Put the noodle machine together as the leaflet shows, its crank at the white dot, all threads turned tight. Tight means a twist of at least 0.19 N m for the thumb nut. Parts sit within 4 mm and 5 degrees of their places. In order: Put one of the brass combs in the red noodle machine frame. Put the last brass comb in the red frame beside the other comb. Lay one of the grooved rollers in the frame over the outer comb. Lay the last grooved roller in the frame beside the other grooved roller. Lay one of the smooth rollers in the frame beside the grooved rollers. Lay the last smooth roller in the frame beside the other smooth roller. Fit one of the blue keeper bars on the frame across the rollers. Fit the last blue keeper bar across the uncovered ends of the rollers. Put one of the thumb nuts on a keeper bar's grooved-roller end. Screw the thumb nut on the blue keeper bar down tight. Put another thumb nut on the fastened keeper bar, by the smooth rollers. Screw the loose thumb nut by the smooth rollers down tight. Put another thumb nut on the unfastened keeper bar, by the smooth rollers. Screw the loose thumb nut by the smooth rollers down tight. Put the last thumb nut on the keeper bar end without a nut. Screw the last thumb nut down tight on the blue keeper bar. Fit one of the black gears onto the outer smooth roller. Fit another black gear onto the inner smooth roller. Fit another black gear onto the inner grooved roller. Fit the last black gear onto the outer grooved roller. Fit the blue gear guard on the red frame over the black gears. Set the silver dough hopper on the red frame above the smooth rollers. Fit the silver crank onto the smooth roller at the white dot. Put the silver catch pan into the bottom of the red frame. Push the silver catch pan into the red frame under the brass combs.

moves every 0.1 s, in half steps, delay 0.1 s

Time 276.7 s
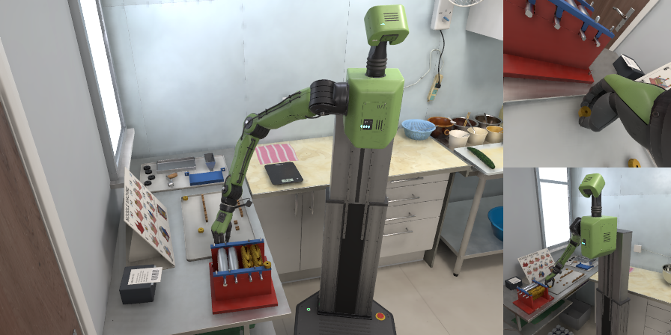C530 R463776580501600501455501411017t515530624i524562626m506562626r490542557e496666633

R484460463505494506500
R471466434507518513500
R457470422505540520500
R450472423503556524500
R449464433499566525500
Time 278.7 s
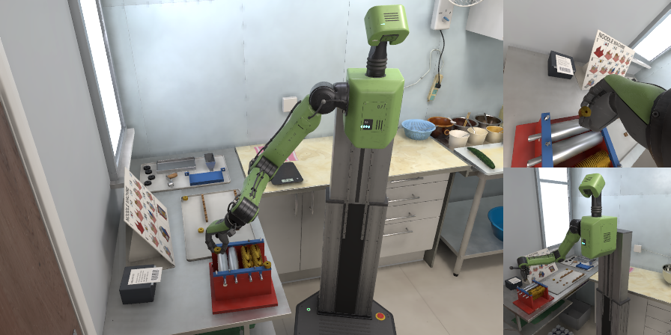C530 R465738522499600501413499549017t515530624i524562626m506562626r490542556e506692582

R501500499
hold
R501500499500500500500
hold
hold
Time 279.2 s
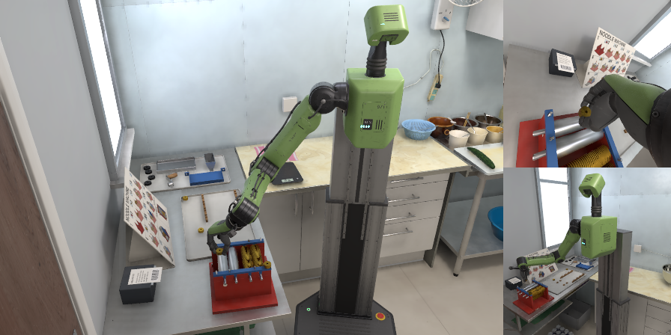C530 R466738522500600501413499549017t515530624i524562626m506562626r490542556e506692582

hold
hold
B504500501
B515500503
B527500505
B531500506
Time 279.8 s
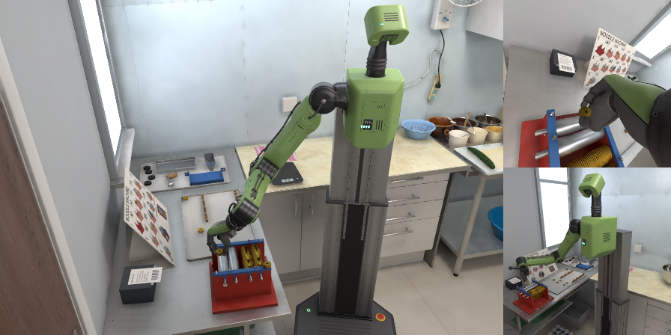C530 R466737519500600500413500549017t515530624i524562626m506562626r490542556e505692575

B522500505
hold
hold
hold
hold
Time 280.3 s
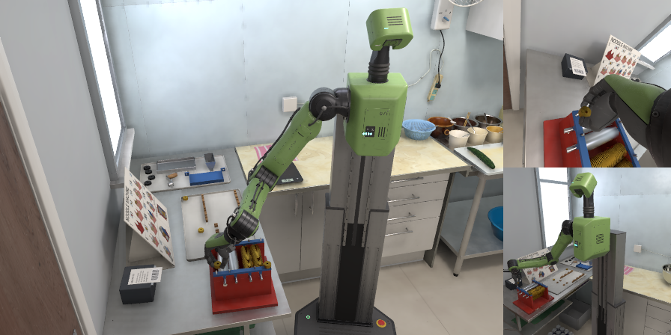C530 R465738509500600501412499548017t515530624i524562626m506562626r490542556e505692569

hold
hold
hold
hold
hold
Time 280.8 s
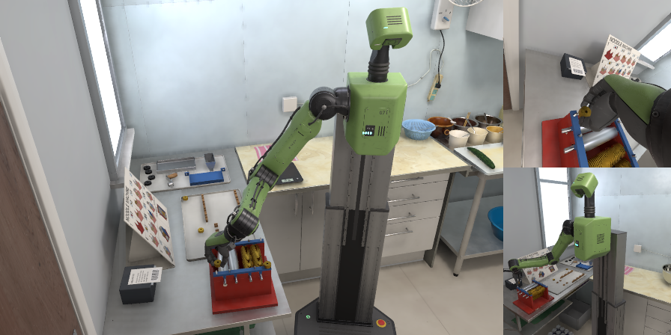C530 R465738508500600501412499548017t515530624i524562626m506562626r490542556e505692569

hold
R492502488501500499500
R485506484503500497500
R489514491502496496500
R497522500500494497500
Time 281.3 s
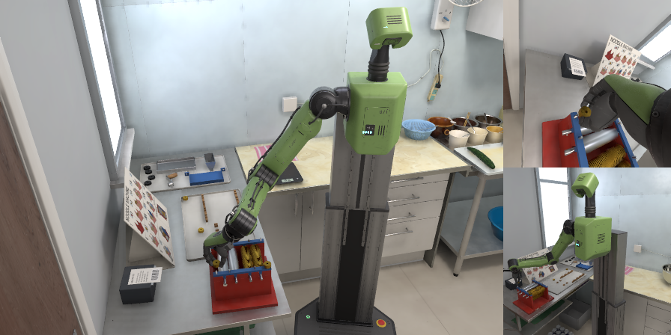C530 R463739507501600502412500548017t515530624i524562626m506562626r490542556e505692566

R500516503
R501506501500498500500
hold
hold
R501504499500498500500
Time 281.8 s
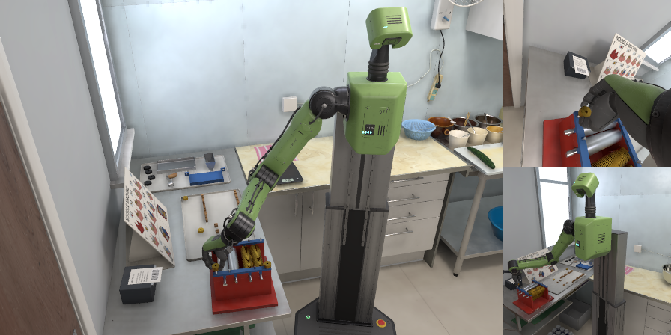C530 R463742507502600502411501545017t515530624i524562626m506562626r490542556e505692567

R501508499
R501510501500498500500
R500510500500496500500
R500512500
R501512499499498499500
